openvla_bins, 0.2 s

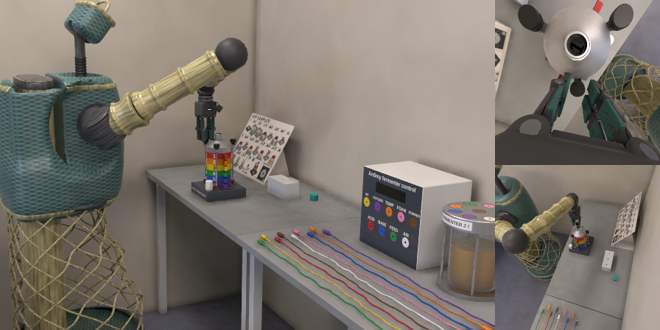R -179 -124 2798, -2 97 23, -78 13 -61, 30. Base. Camera 780, 2 -97 -23

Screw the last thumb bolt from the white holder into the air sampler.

128 127 128 129 63 113 69 128 128 128
